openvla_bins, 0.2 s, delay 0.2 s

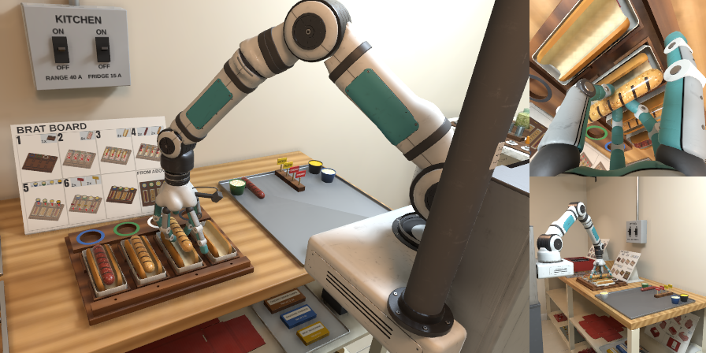R -223 143 1034, -9 89 44, -85 16 -50, 26, tips 0 -22 147, 96 -31 142, 12 16 147, -13 16 146, -95 -31 142. Base. Camera 688, 9 -89 -44

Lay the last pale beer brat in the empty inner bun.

129 130 129 128 128 127 38 128 124 130 128 128 128 128 132 130 128 131 129 128 128 128 128 128 128
